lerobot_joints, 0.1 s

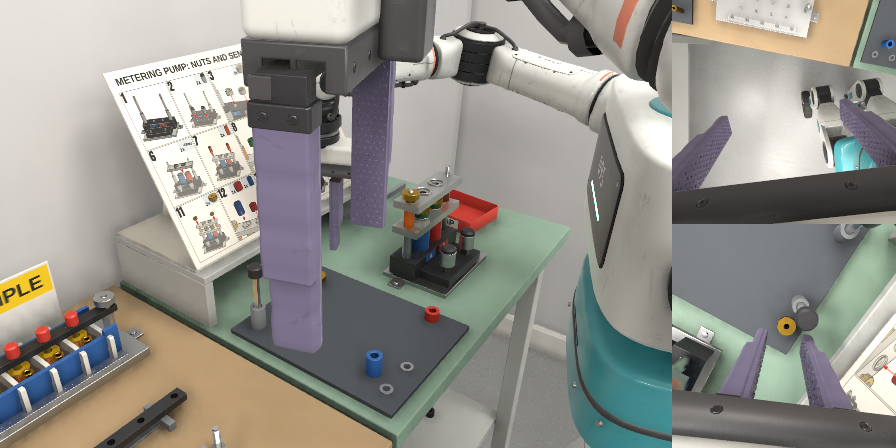R joints 100 32 -95 86 -82 90 -39, 511 -156 92, 0 0 -100, 100 6 0, 39. L joints 162 54 -121 97 -47 115 -139, 330 320 366, 0 0 -100, 0 -100 0, 128. Torso joints 329. Base. Camera 240 609 549, 27 -84 -47, -95 -31 0
{"right_j1.pos": 99.6, "right_j2.pos": 31.8, "right_j3.pos": -95.4, "right_j4.pos": 86.3, "right_j5.pos": -81.7, "right_j6.pos": 90.3, "right_j7.pos": -39.1, "right_grip.pos": 31, "left_j1.pos": 162.0, "left_j2.pos": 54.5, "left_j3.pos": -121.4, "left_j4.pos": 97.3, "left_j5.pos": -47.4, "left_j6.pos": 115.1, "left_j7.pos": -138.9, "left_grip.pos": 100, "t1.pos": 328.9, "forward.pos": 0.0, "left.pos": 0.0, "turn_left.pos": 0.0}

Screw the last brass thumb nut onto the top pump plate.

{"right_j1.pos": 98.3, "right_j2.pos": 31.4, "right_j3.pos": -95.8, "right_j4.pos": 85.8, "right_j5.pos": -82.7, "right_j6.pos": 89.1, "right_j7.pos": -41.9, "right_grip.pos": 30, "left_j1.pos": 162.0, "left_j2.pos": 54.5, "left_j3.pos": -121.5, "left_j4.pos": 97.3, "left_j5.pos": -47.4, "left_j6.pos": 115.1, "left_j7.pos": -138.9, "left_grip.pos": 100, "t1.pos": 328.9, "forward.pos": 0.0, "left.pos": 0.1, "turn_left.pos": 0.0}
